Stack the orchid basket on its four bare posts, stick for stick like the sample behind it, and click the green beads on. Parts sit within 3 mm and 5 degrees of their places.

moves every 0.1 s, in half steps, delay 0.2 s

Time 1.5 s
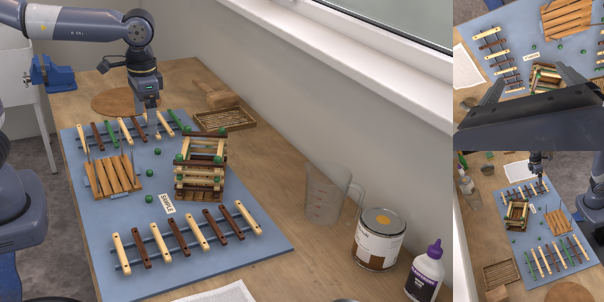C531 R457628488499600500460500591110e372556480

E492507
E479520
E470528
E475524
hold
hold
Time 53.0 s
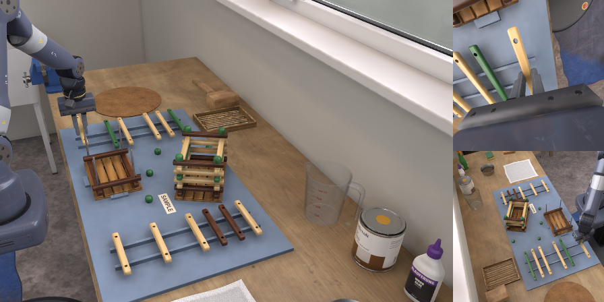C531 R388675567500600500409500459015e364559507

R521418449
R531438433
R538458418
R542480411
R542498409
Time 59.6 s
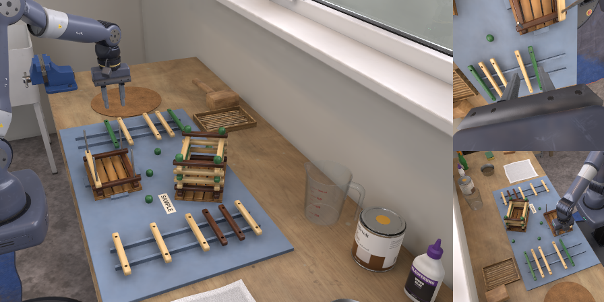C531 R419661575500600499409500459040e375563512

R504560529
R501550515
R499536504
R498522498
R499510496
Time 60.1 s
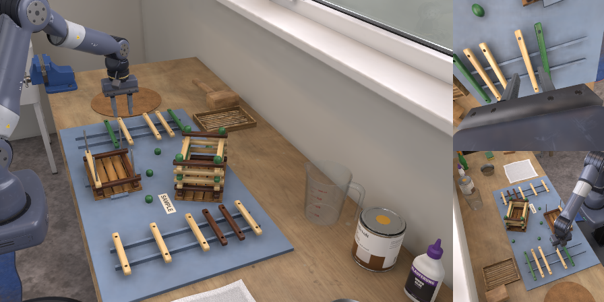C531 R420675584500600500409500459040e381570522

hold
hold
hold
hold
R500512500
R500524500
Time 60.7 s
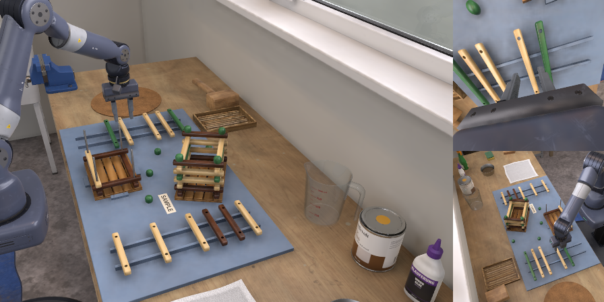C531 R420677583500600500409500459040e381570522

R500540498
R500550498
R500550498
R498540498500500500487
R498526498
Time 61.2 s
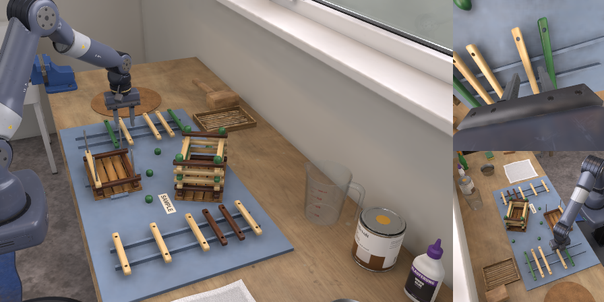C531 R421687584500600500409500459040e384574527

R498516498
R498508498
hold
hold
R498500500502500500473
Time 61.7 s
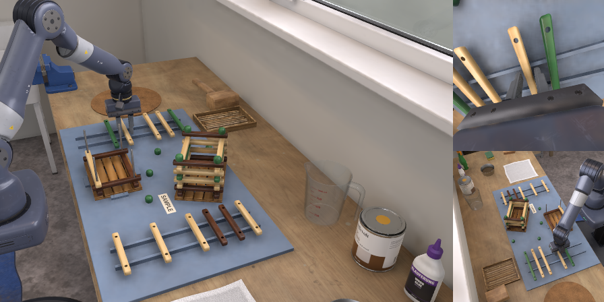C531 R421691584500600500409500459027e385576529

hold
R498500498500500500500
hold
hold
hold
hold
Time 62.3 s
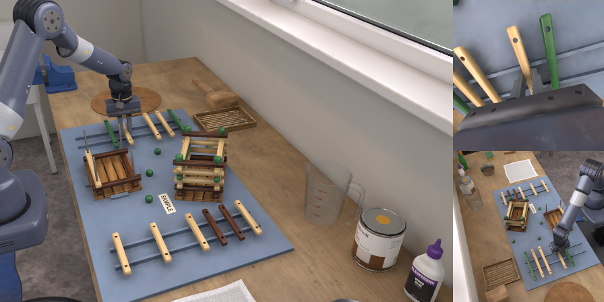C531 R420691584500600500409500459015e385576529

hold
R498486498
R499468496
R500440492
R504418482
R508408465
R513412448
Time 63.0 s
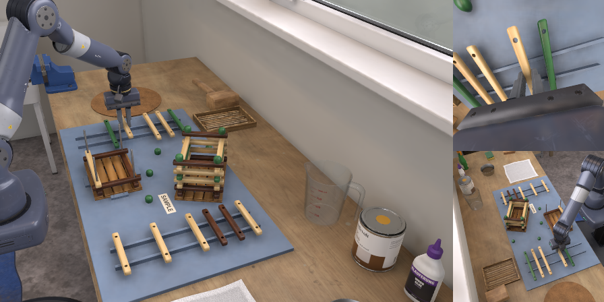C531 R421679582500600500409500459015e382570523

R517420430
R522436417
R524452407
R526466401
R528480398
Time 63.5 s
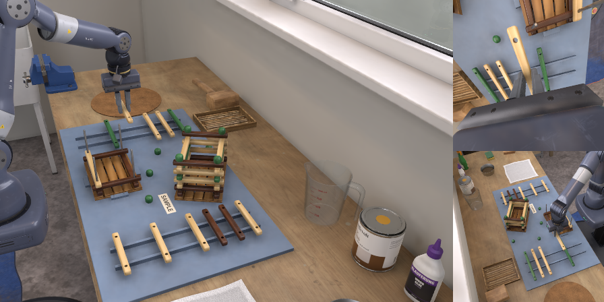C531 R426659563500600501409500459015e376560504

R529492396
R528500400
R526502409
R521504425
R515506442
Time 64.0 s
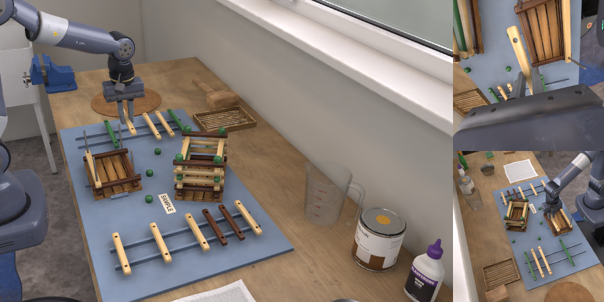C531 R435656534499600501409500459015e372557491

R509506461
R506504475
hold
R499502496
hold
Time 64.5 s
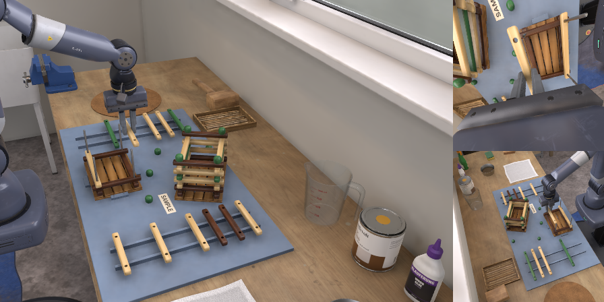C531 R437657527500600500409500459015e371556489

hold
R498500500
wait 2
R491502496
R485504495
R485504493
R487506493
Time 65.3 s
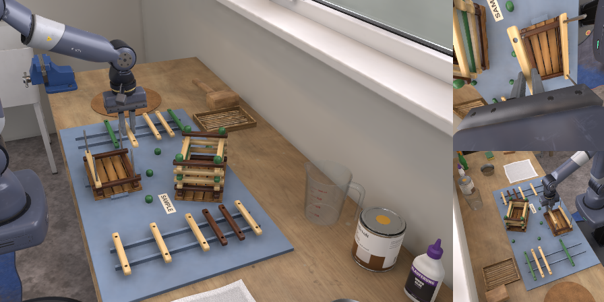C531 R435658526500600500409500459015e370556488

R493510496
R496512499
R498516500
R497520497
R497528497
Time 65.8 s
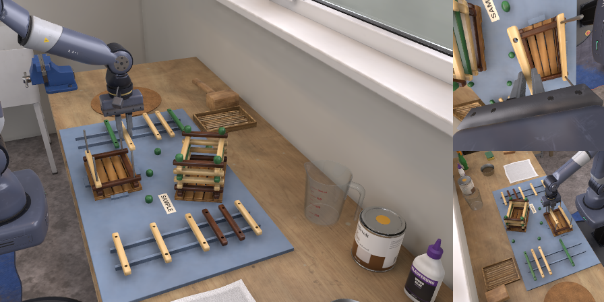C531 R434660526500600500409500459015e371556488

R498536498
R498550500
R498562500
R498562498
R498554498
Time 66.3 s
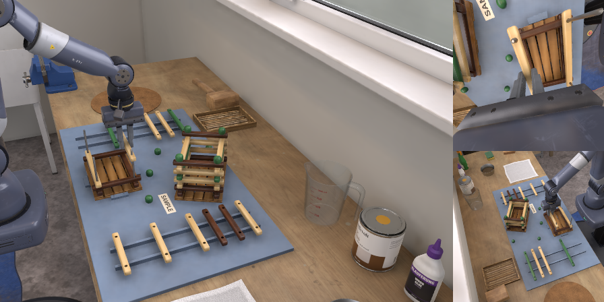C531 R434674526499600500409499459015e377558492

R500544500
R498534500
R498522498
R498514498
hold
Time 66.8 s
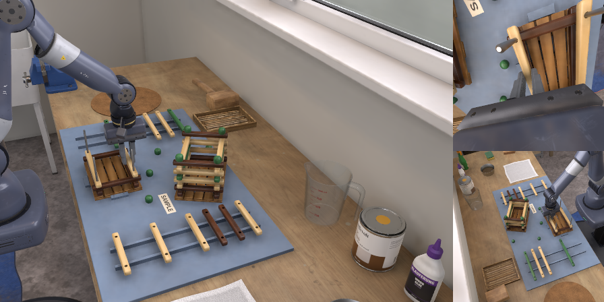C531 R434683526499600500409500459015e384561496

hold
hold
R498500500500500500512
hold
hold
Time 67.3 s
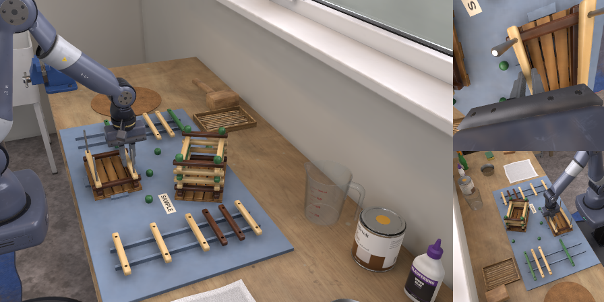C531 R434684526499600500409500459024e384561496

R498502498
hold
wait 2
R498486500500500498507
R499472494500500498513
R511466468500500500500
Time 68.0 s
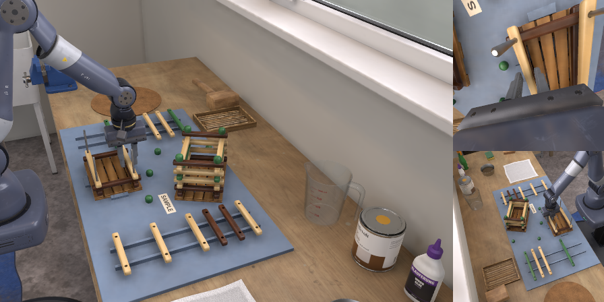C531 R434684526499600500409500459027e383561496

R523468440
R535476415
R539486404
R540492400
R541494398
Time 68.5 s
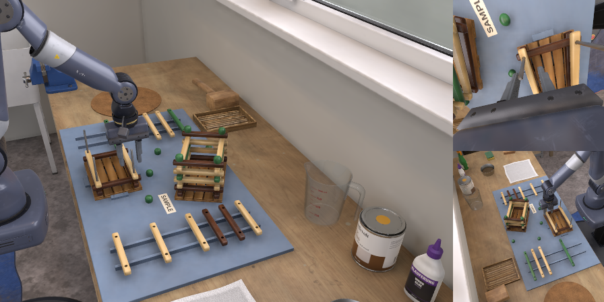C531 R441676509500600501409500459040e381558488

R541496396498500500500
R541496396
R541498398
R541500398
R543500397
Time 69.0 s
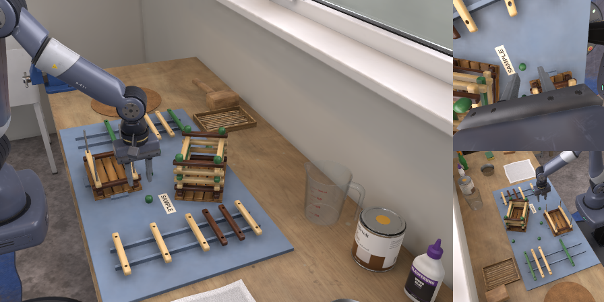C531 R451674485500600501409500459040e386560479

R541500398
R539502406
R535504414
R528504428
R520506445
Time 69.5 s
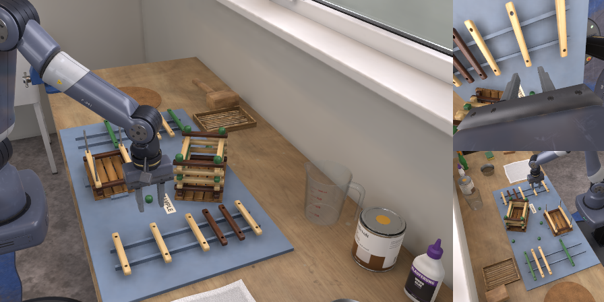C531 R463674456499600501409500459040e395564470

R511510468
R506512483
hold
hold
hold
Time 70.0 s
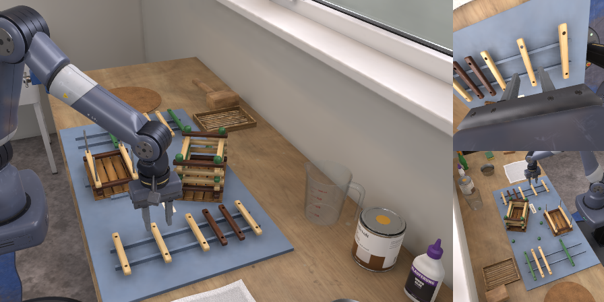C531 R467676448499600501409500459040e399567466

hold
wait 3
R498502502
hold
hold
hold
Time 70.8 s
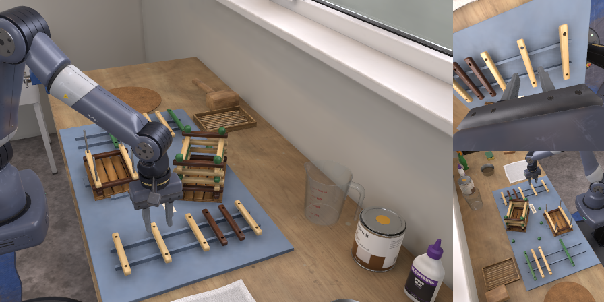C531 R467676448500600500409500459040e399567466

R498512500
R498524502
R498540502
R498552502
R498552500
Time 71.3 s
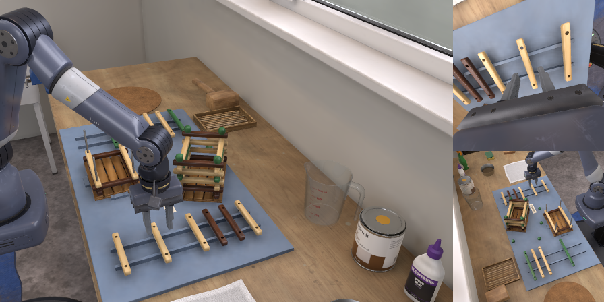C531 R466683448500600500409500459040e402568465

R498542500500500500487
R498528500
R498516500
hold
R498502500
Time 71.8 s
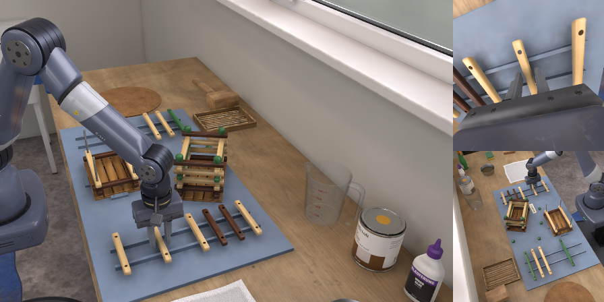C531 R466691448499600500409499459027e407572464

R498500500498500498473
hold
R498500500500500500500
hold
hold
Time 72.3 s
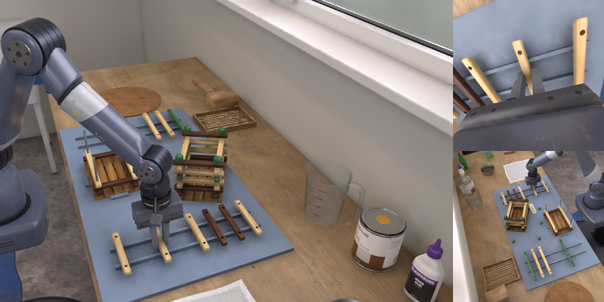C531 R467691448500600500409500459015e407572464

hold
R496486499
R496472499500502500500
R495454503500514500500
R492442507500524500500
R489438514500532500500
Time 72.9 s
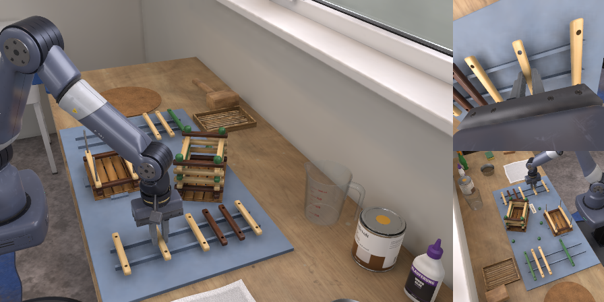C531 R466687448500600500408500461015e403570465

R483444521502536500500
R478452528502536500500
R472456533500536500500
R469460538500536500500
R469464540500536500500
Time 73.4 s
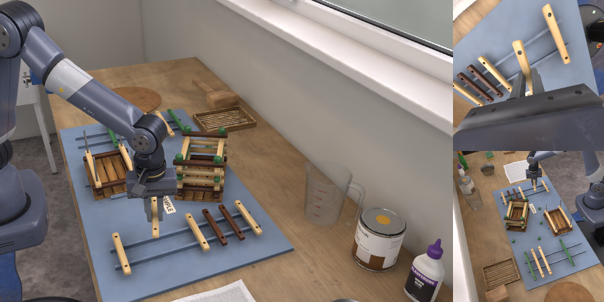C531 R462670455500600500400500495015e392563470

R466468542502536500500
R466470544502536500500
R464476545500536500500
R463478547500538500500
R463482547502536500500
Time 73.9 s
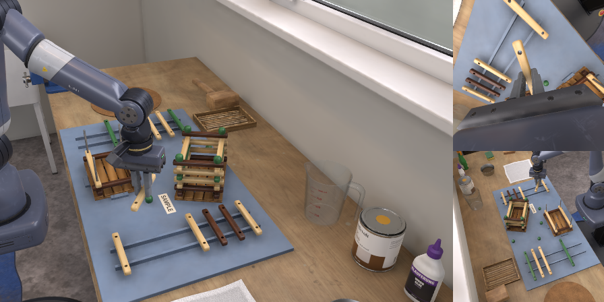C531 R454662466500600500403500526015e380558475

R463484549502536500500
R463488547502536500500
R463490549500538500500
R461492549500536500500
R460494551502536500500
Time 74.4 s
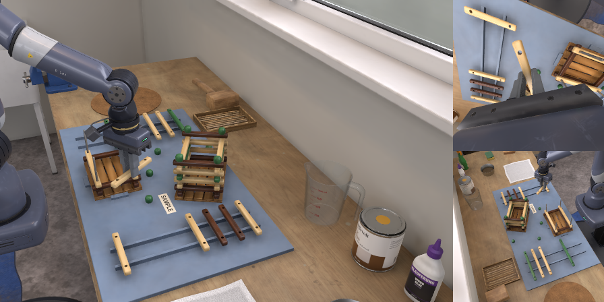C531 R444657480500600500420500560015e369555479

R461496549502538500500
R463500547502538500500
R465502546502534500500
R466502542502530500500
R472502535500524500500
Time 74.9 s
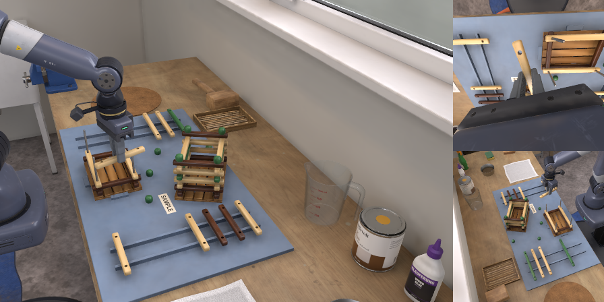C531 R434656494500600500445500583015e361554480

R478504528500520500500
R483506521502514500500
R487506514502508500500
R492504507
hold
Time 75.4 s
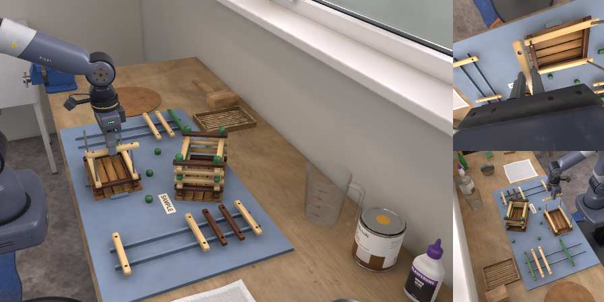C531 R429657501500600500459500591015e358554479

hold
hold
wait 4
R497502505
R494502511
R493504513
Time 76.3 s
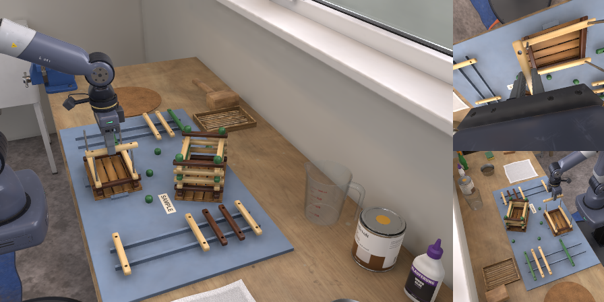C531 R429658503500600500459500591015e358554479

R494506511
R497510505
R498514502
R498516500
R498520498
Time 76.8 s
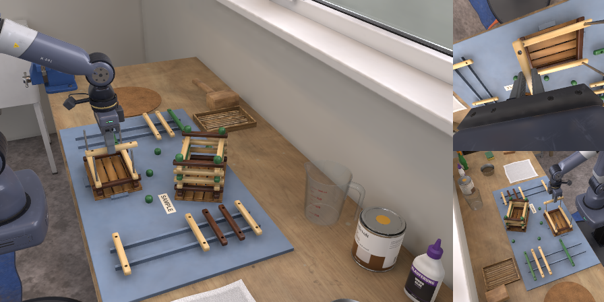C531 R428660505500600500459500591015e359554480

R498530498
R498542498
R498554500
R498562500
R498558498
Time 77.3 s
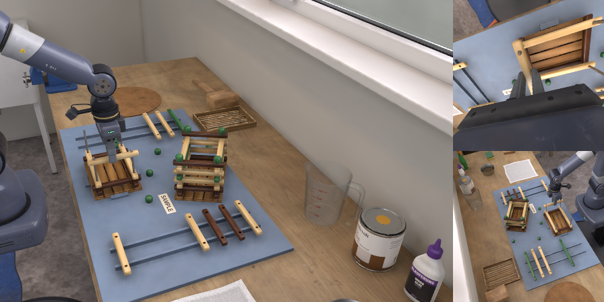C531 R428669505500600500459500591015e366555482

R498544498
R498530500
R498518500
R498508498
R498504498
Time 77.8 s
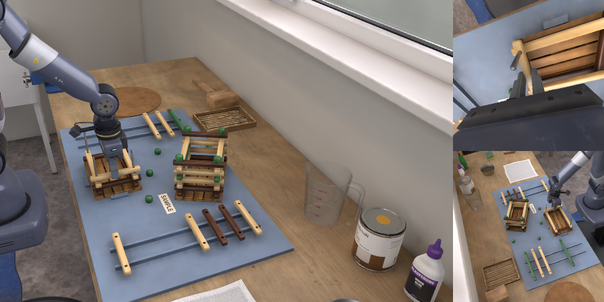C531 R428680505500600500459500591015e374556486

hold
hold
R498502498500500500512
hold
hold
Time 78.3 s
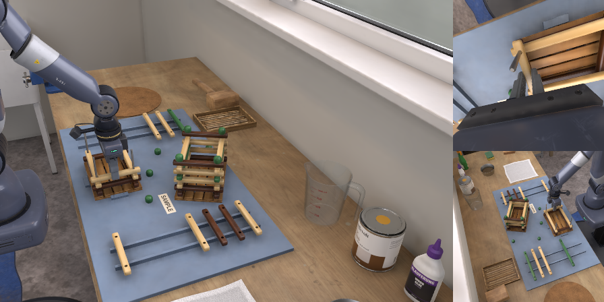C531 R428680505499600500459500591017e375557486

hold
R498500500
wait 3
R498488498500498498507
R499474496500494498513
R501466484500484500500
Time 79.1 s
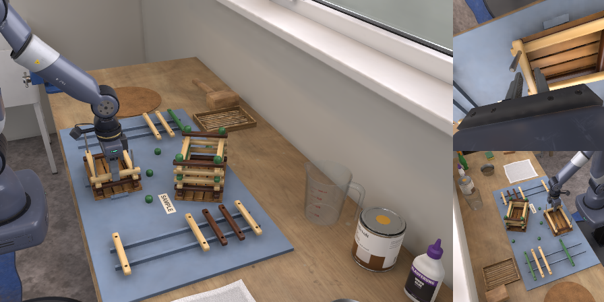C531 R428680505500600500459500591027e374556485

R504468470500474500500
R509474457500468500500
R511484449500464500500
R512494445498464500500
R512500445498464500500
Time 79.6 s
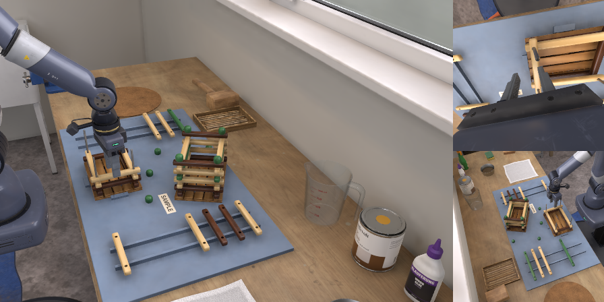C531 R430672496500600501438499578040e368555481

R512502445498464500500
R512502443500464500500
R512502443500464500500
R512502443498464500500
R512500445498464500500
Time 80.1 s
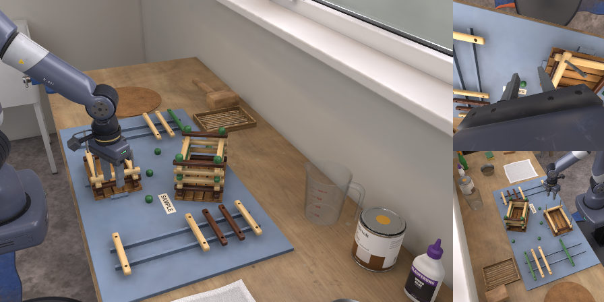C531 R433672483500600501417499556040e370555479

R512502445498462500500
R512502445498462500500
R512502443500464500500
R512502445500466500500
R512504445498464500500
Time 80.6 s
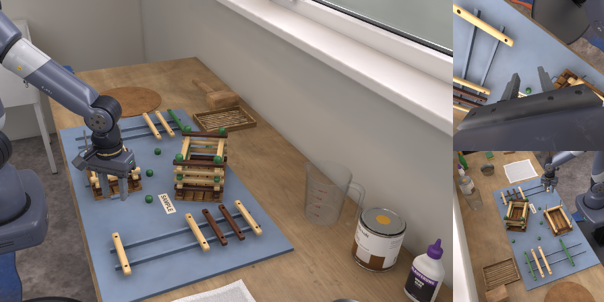C531 R437672466500600501402499521040e374556475

R512504445498464500500
R512504445500464500500
R512504445500464498500
R512504445498464498500
R509506449498466500500
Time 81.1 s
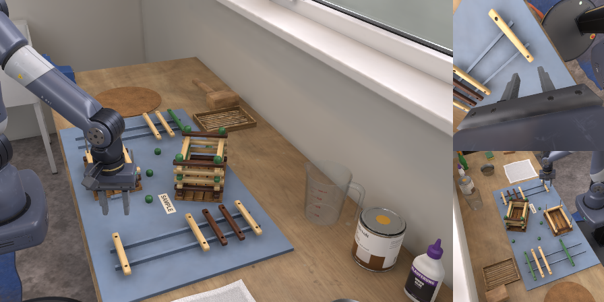C531 R441673452500600501401500487040e379558470

R510506453498470500500
R509506459500474500500
R507508467500480500500
R503512478500488500500
R501512488498494500500
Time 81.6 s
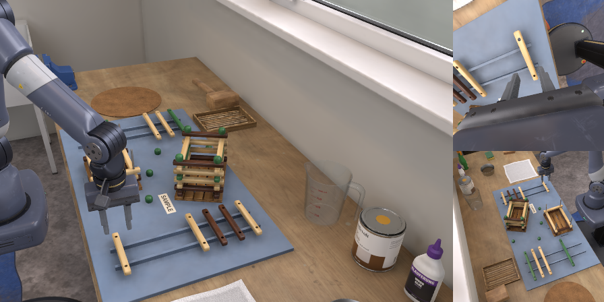C531 R444675440500600501408500462040e384560465

hold
hold
R498502500
hold
hold
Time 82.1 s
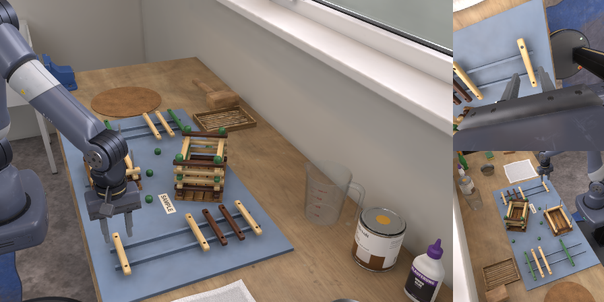C531 R444676438500600500409500459040e385560464

hold
R498510500
R498524498
R498542498
R498552500
R498550500
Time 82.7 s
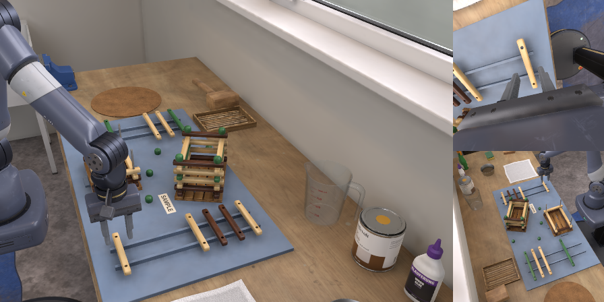C531 R445680438500600500409500459040e388562463

R498542500500500500487
R498528500
R498516500
R498508500
hold
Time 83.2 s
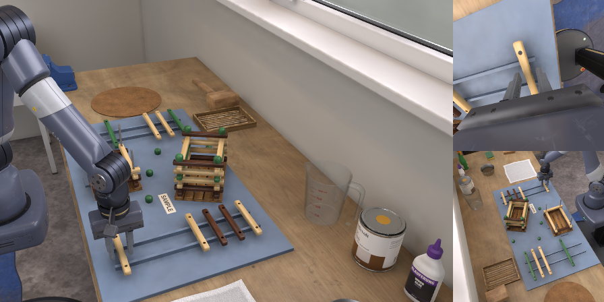C531 R445690438500600500409500459027e395565460

hold
R498500500500500500473
hold
hold
hold
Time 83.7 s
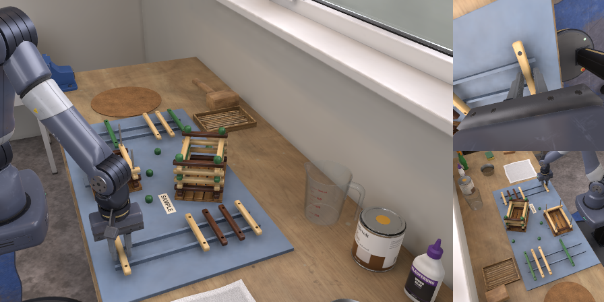C531 R445691438499600500409499459015e395566460

hold
hold
R498486500
R498470500500502498500
R494446509500512498500
R489430520502524500500
